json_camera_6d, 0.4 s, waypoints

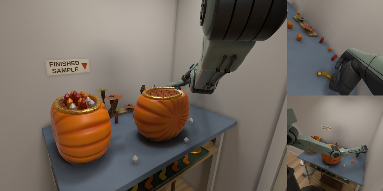R 190 31 1110, -9 93 36, -82 -27 51, 9, tips 23 36 128, 23 76 131, 7 52 89, -14 48 80. Base. Camera 414, 2 -95 -31
{"arm": {"position": [0.190, 0.031, 1.110], "rotation": [-0.568, 0.250, -0.784, -0.818, -0.272, 0.507], "gripper": 0.009, "thumb": [0.023, 0.036, 0.128], "index": [0.023, 0.076, 0.131], "middle": [0.007, 0.052, 0.089], "ring": [-0.014, 0.048, 0.080]}, "base": [0.000, 0.000, 0.000]}

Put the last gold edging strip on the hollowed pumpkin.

{"arm": {"position": [0.190, 0.070, 1.122], "rotation": [-0.568, 0.247, -0.785, -0.818, -0.271, 0.507], "gripper": 0.013, "thumb": [0.023, 0.033, 0.128], "index": [0.023, 0.079, 0.131], "middle": [0.007, 0.052, 0.090], "ring": [-0.014, 0.048, 0.079]}, "base": [0.000, 0.000, 0.000]}
